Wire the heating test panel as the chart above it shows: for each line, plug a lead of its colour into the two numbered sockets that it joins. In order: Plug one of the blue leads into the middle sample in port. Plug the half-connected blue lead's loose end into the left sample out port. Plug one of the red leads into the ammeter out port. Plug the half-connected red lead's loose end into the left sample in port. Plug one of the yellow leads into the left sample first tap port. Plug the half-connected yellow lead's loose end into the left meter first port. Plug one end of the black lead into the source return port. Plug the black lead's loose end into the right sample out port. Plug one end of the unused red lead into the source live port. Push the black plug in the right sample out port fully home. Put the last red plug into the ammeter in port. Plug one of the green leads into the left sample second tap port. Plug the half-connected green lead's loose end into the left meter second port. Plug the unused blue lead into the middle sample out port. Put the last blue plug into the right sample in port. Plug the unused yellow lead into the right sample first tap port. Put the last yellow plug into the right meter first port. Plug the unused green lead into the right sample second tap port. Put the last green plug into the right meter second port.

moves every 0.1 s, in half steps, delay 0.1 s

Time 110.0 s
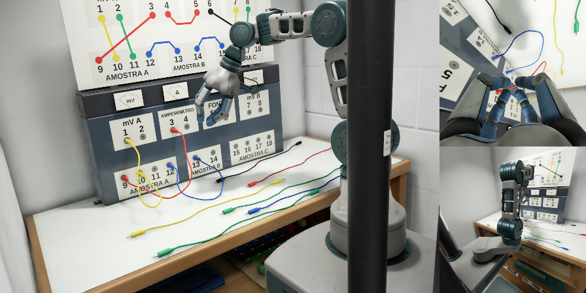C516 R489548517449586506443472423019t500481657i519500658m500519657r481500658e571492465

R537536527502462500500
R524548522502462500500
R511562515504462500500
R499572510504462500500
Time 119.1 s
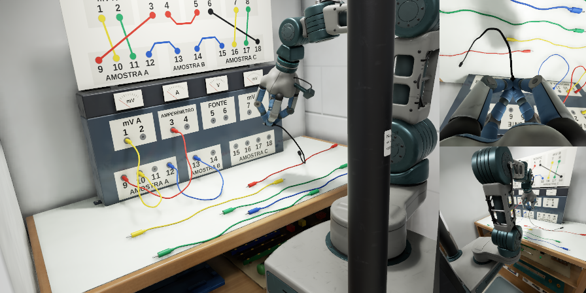C516 R533552515473590534405469505003t500487657i513500658m500509656r490500656e600490437

R439494576502510500500t500517490i475500484m500480487r521500486
R440496572502512500500t500519488i472500481m500477484r524500483
R442500568502510500500t500521487i469500479m500474482r527500481
R447502561502508500500t500523485i466500475m500472479r530500478
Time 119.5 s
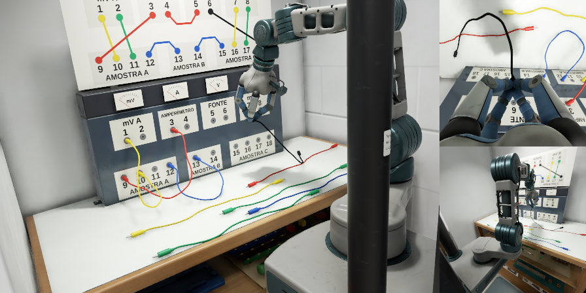C516 R520551531476590536406470513002t500487657i513500658m500509655r491500656e585491451

R455504552502506502500t500524484i465500473m500470477r531500476
R466506541502504502500
R475508530
R484508522t500522486i467500476m500474480r528500479
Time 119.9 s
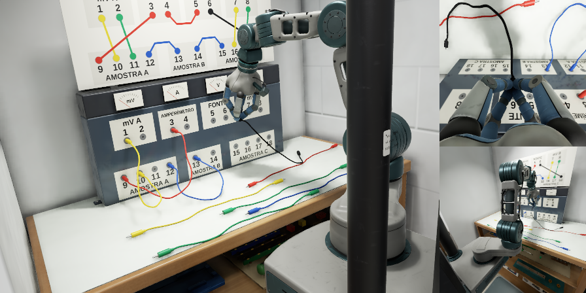C516 R511553541477590537406469516002t500488657i513500658m500508655r491500656e574493462

R489504513t500517490i475500484m500481487r520500486
R497502506t500512494i482500490m500488493r513500492
R498500502
hold
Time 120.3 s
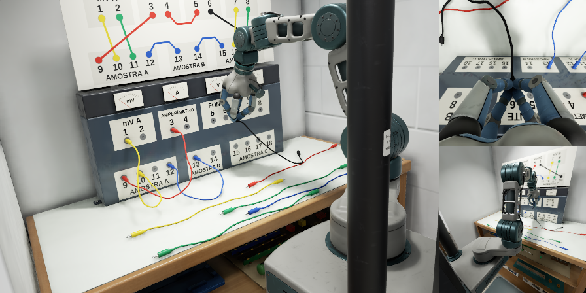C516 R509554544477590537406469516003t500487657i513500658m500509655r490500656e571493464

hold
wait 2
R498500504
R495498511
R490498519500502500500
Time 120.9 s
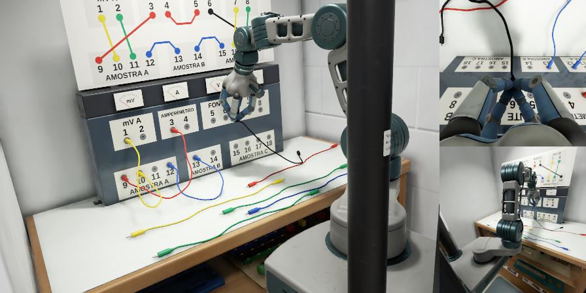C516 R509554544477590537406469516003t500487657i513500658m500509655r490500656e571494465

R486500523
R484500524
R490500519
R491498515
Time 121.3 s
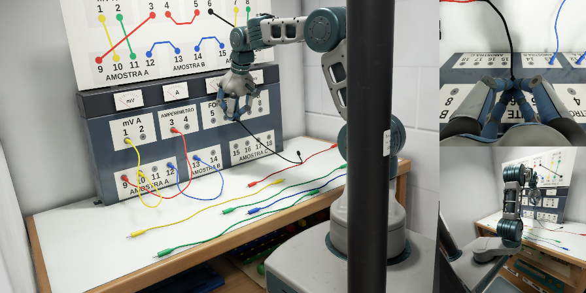C516 R507553549477590537406469517003t500487657i513500658m500509655r490500656e567495468

R493498511
R497500506
R496498504
R496500504t500514492i479500487m500484490r518500489
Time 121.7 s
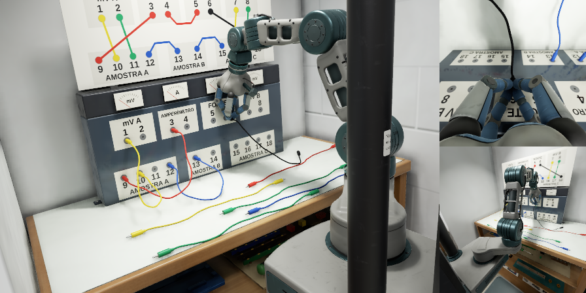C516 R505553551477590537406469517003t500487658i513500658m500509655r490500656e565496470

R498500504t500517490i475500484m500480487r521500486
Rt500519489i472500482m500477485r524500484
Rt500521487i469500479m500474482r527500481
Rt500523485i466500475m500472479r530500478
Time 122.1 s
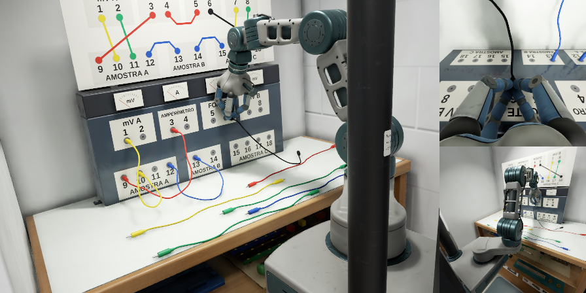C516 R505553551477590537406469517002t500487657i513500658m500509655r491500656e565496470

R496500504504502502500t500524484i465500473m500471477r531500476
R497500506509502505500
R495498507513500509500
R495498507515500509500
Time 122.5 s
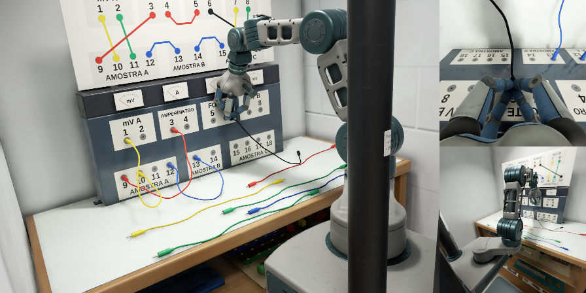C516 R505553552476589540407468517002t500487657i513500658m500508655r491500656e565495470

R493498511513500507500
R489498515509500505500
R488498519
R488498519
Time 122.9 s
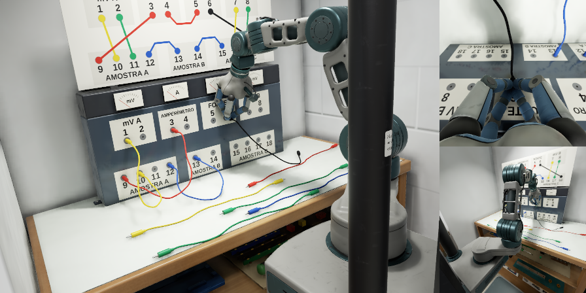C516 R504553552473585546408463514002t500487657i513500658m500508655r491500656e568495467

R490498517
hold
R491498515
R495498507
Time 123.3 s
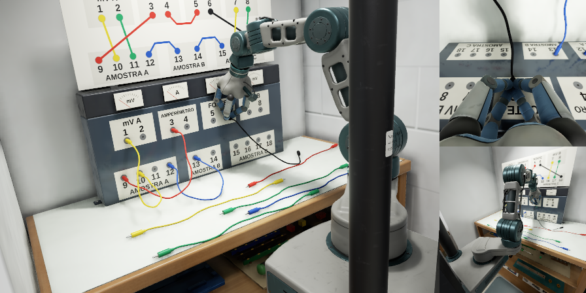C516 R504553553473585545408463515002t500487657i513500658m500508655r491500656e567495468

R498498502
R502498498
R502498496
hold
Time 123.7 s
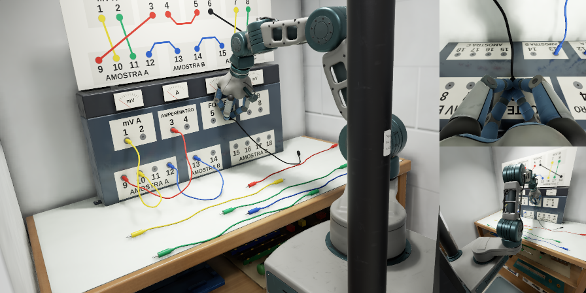C516 R504553553472584546409462514002t500487657i513500658m500508655r491500656e568495467

R502498498
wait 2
Rt500522486i467500476m500473480r528500479
Rt500512492i480500487m500486490r516500489
Rt500499498i497500497m500503500r498500499
Rt500494500i505500500m500510502r490500502
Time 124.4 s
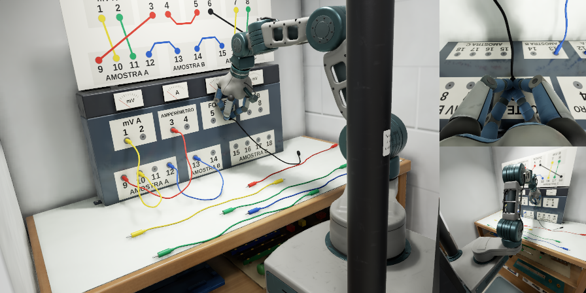C516 R504553553472584547409461514003t500487657i513500657m500509655r491500656e568494467

Rt500493501i506500500m500510502
Rt500494502i507500501m500507502
Rt500498501i506500501m500506502r494500502
Ri502500501
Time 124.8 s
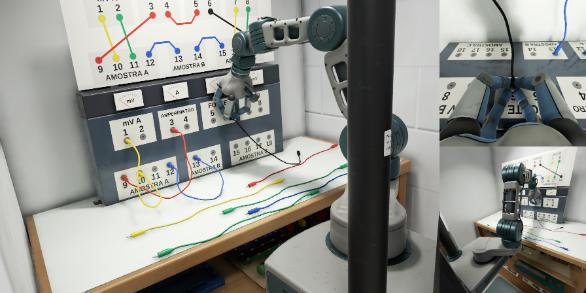C516 R505553552472584547409461514016t500480658i519500657m500515656r484500656e569494466

Ri499500500m500506503r494500502
Rm500506503r494500502
Rm500507503r494500502
R496500502r494500502
Rm500507503r494500503
R496498502m500508503r493500503
R498494500
R506490495500500500500m500508503
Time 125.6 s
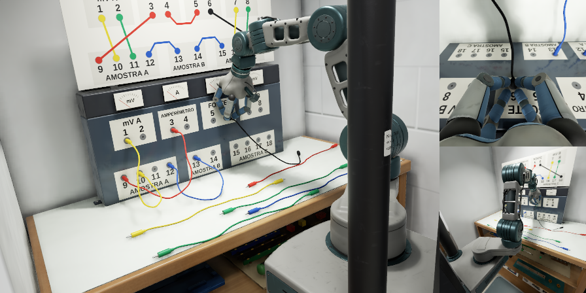C516 R505553552472584547409462514018t500481658i519500658m500518657r482500657e569494466

R517484488500502500500r494500502
R534484481500508500500r497500501
R552486473498512498500m500498499r503500499
R568494476498516498500m500495498r504500498
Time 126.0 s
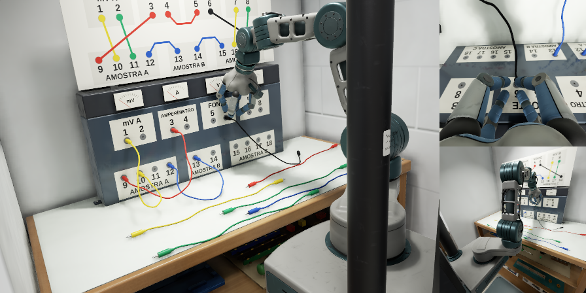C516 R510550549474584548409462517025t500481658i519500658m500525660r476500659e572493463

R579506485496520498500r504500498
R582520498496522498500
R580532513496524498500e526504496
R575544529496524498500r501500500
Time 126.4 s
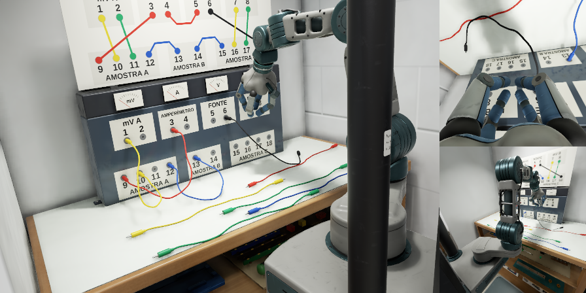C516 R527552547482585549413463531021t500481658i519500658m500520658r480500657e580491457

R570552544496524498500
R565558554496524498500
R564558556498524498500m500499500
R568558556498524500500
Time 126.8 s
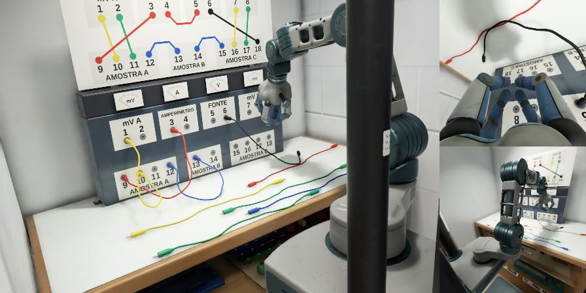C516 R542564557491587549419465548020t500481658i519500658m500520658r481500657e581493461

R568558556498524500500
R566558556498524500500
R559558551498522500500
R552552541498518498500
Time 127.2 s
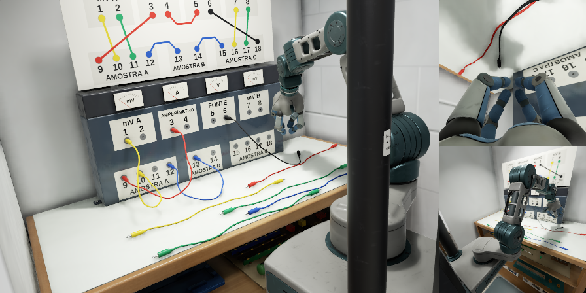C516 R556576569500588548429466562019t500481658i519500658m500519658r481500657e580497471

R541544532500512498500
R530532523500508500500
R519522514
R511512507
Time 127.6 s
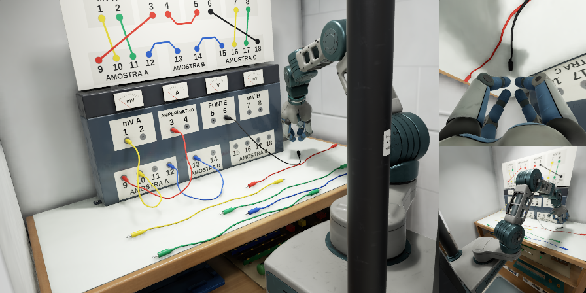C516 R565585575504589546435467568019t500481658i519500658m500519658r481500657e580502480

hold
R500502498
hold
hold
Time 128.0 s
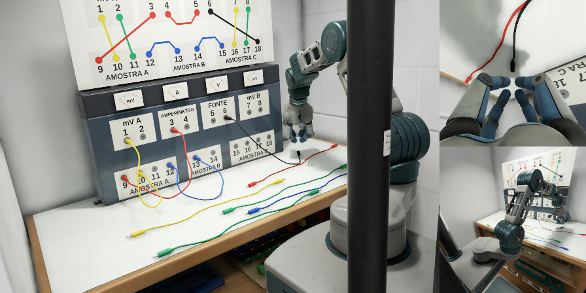C516 R566586575504588546435467568019t500481658i519500658m500519658r481500657e580502480

hold
R500508500500502500500
R500518500
R498532500
R500542500e499516514
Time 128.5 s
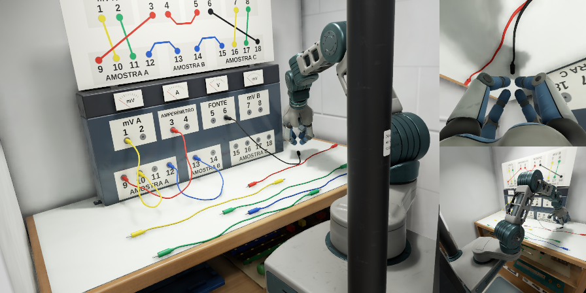C516 R566589575505588546435467569019t500481658i519500658m500519658r481500657e580503481

R500542500e501518512
R502534500500502500500
R500520500
R498510500t500506500i495500500m500494500r505500500
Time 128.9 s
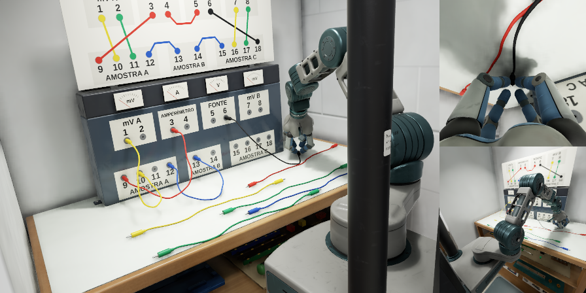C516 R566597575505589546436467569019t500481658i519500658m500519658r481500657e579506484

R500506500
R500506500t500506500i495500500m500494500r505500500
R500506500t500502499i498500499m500498499r501500499
R500506500t500511494i484500492m500485492r514500492
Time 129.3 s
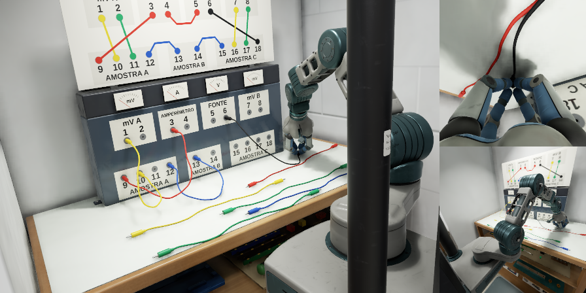C516 R565598576505588546436467569009t500486658i516500658m500513658r486500658e579506484

R500508500t500519489i473500483m500474483r525500484
R500508500t500522487i469500479m500472480r529500481
R500508500t500522487i468500478m500473480r528500481
Ri469500479
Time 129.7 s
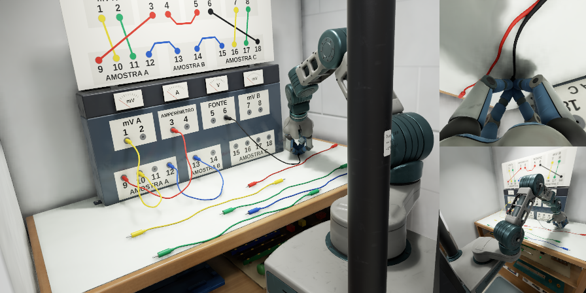C516 R566598575505588546436467569001t500488657i513500657m500508655r490500655e579506484

R500508500t500521487m500474481
Rm500475482r526500482
Ri470500480
hold
Rt500520488m500476483r525500483
R500504500
R500498500
R500486500
R500472500500498500500t500519489i472500482m500477484r523500484
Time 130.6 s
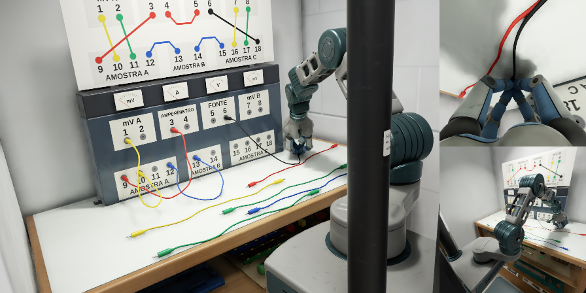C516 R566598575505589546436467570001t500488657i513500657m500508655r490500655e579506484

R496462496500494500500t500514492i479500488m500484490r517500490
R493456493500490500500t500511494i483500491m500488493r513500493
R491458485500482500500
R486464479498476500500
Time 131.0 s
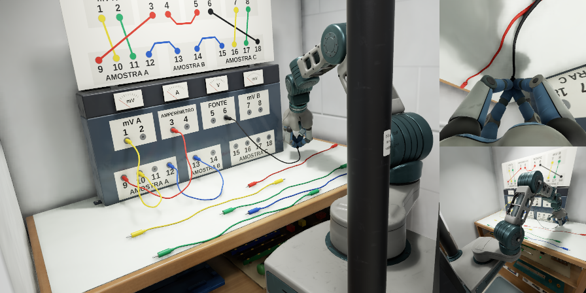C516 R564590574502588547432467566002t500488657i514500657m500508655r490500656e580504481

R480470476498470500500
R475474474498466500500
R473478470498462500500t500513493i481500489m500485491r515500491
R475480470498462500500t500515492i478500487m500482489r519500489
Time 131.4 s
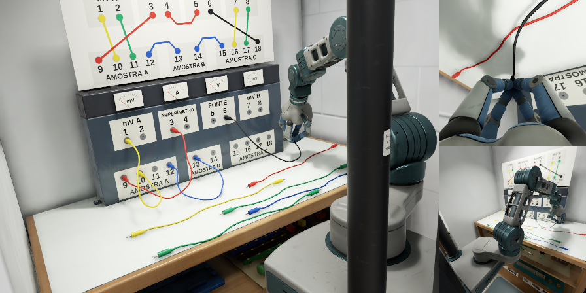C516 R560584569492589545419468549002t500488657i514500657m500508655r490500656e584500475

R475482474498464500500t500517490i474500484m500479486r522500486
R474484478498466500500t500519488i471500481m500476483r525500483
R471490491498470500500t500521487i468500478m500473480r528500480
R472496505498476500500t500520487i470500479m500474481r526500481
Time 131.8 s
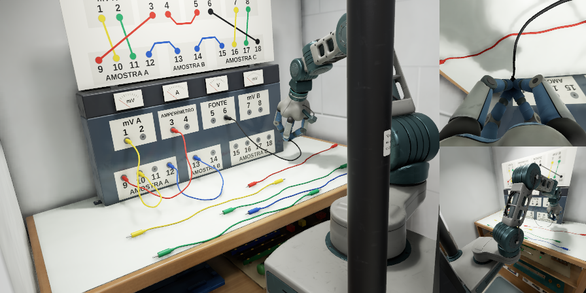C516 R554580563481589541409469526001t500488657i513500657m500508655r490500655e587498472

R473502515498486500500t500515491i478500486m500482488r518500488
R478506518500492500500t500511495i483500491m500488493r513500493
R484506518t500511494
R491506515
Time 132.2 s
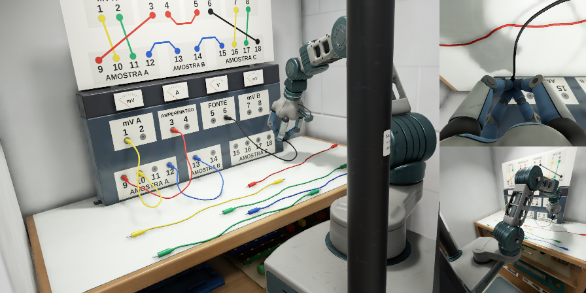C516 R548580566477590538406469517001t500488657i513500657m500508655r490500656e585500476

R495504509
hold
hold
hold
hold
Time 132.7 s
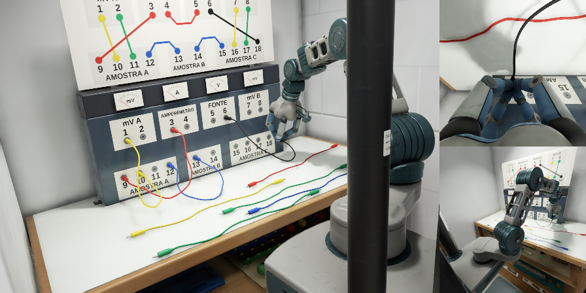C516 R547581568477590538406469517002t500488657i513500657m500508656r489500656e584501478

R498500504
R495500511
R490500519
R486500525
R486498525
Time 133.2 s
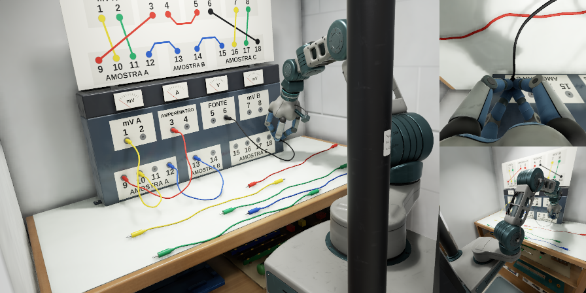C516 R546581570477590538406469517002t500488657i513500657m500508656r489500656e583502480

R488500519
R491500515500500500500
R493500511
R495500507
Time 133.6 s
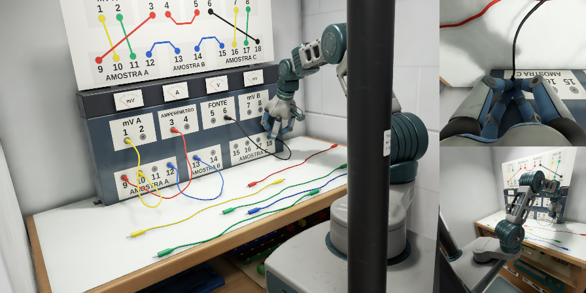C516 R544581574477590538406469517002t500488657i514500657m500508656r489500656e580504484

R496498504
Rt500514493i479500488m500484490r517500490
Rt500516491i476500485m500480487r520500487
Rt500518489i473500482m500477484r524500484
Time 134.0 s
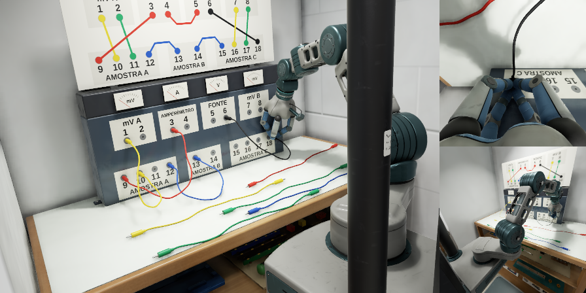C516 R544581575477590537406469517002t500488657i514500657m500508656r490500656e580504485

Rt500521487i470500479m500474481r527500481
R496500502t500524484i465500474m500470477r531500477
R494500505506500503500e508504495
R493498507513500507500m500471477
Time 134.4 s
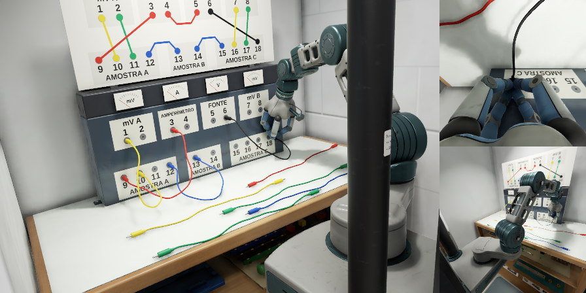C516 R543581575477590538406469517000t500488657i513500657m500507655r490500656e580504485

R493498509515500509500
R493498511515500509500t500522486i468500477m500474480r527500480
R489496513511498507500t500524484i465500474m500471477r530500477
R486496517
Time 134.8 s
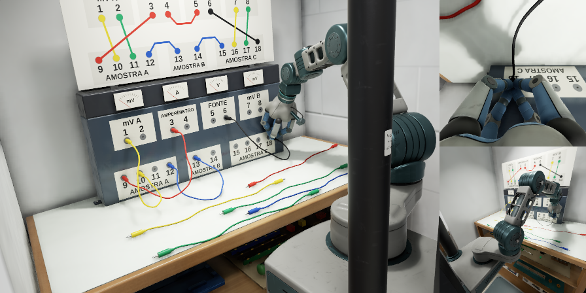C516 R543581576473585545408463514000t500488657i514500657m500507655r490500655e582504482

R484498522
R482498522
R484498520
hold
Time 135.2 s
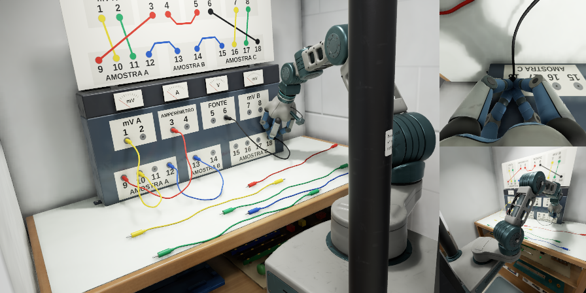C516 R542581577473585545408463514000t500488657i514500657m500507655r491500655e582505483

R493500509
R496498502
R498498498
R500498496
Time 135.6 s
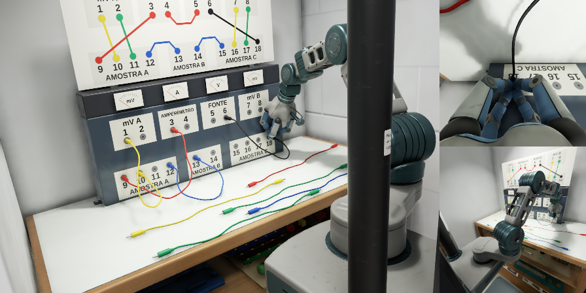C516 R542581577472584546408462514000t500488657i514500657m500507655r491500655e583504482

R500500496
R502500496500500500500
Rt500522486i468500477m500474480r527500480
Rt500523485i467500476m500473479r529500479
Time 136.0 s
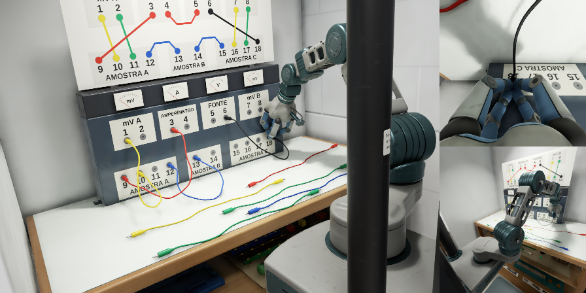C516 R542581577472584547409462513000t500488657i513500657m500507655r490500655e583504481

Ri466500475m500472478r530500478
Rt500517489i474500482m500480485r522500485
Rt500504496i491500494m500497496r505500496
Rt500494500i504500500m500510502r492500502
Rt500493500i506500500m500511502r491500502
Rt500493501i506500501
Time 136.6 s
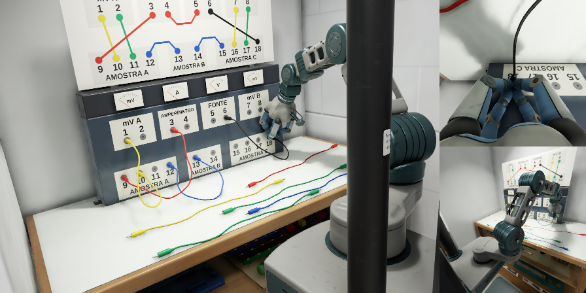C516 R542581577472584547409462513005t500486656i514500657m500510655r489500655e583504481

Rt500496501i506500501m500506502r494500502
R498500502t500499501i504500501m500505502r495500502
R496500502t500501500i503500501m500505502r494500502
Ri501500500m500506502
